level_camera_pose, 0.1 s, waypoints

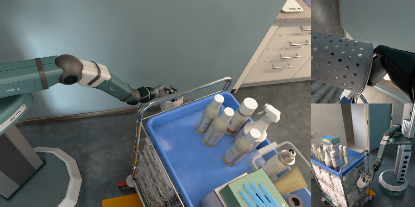R 212 924 699, 98 9 -19, 17 23 96, 16, tips 14 25 107, 17 67 109, 6 45 63. Camera 1798, 9 82 57, 99 -11 0
R553731425598509481517523596016t500500500i500500500m500500500

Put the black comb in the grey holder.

R553731425598509481517523596002t501505498i501495498m500499501
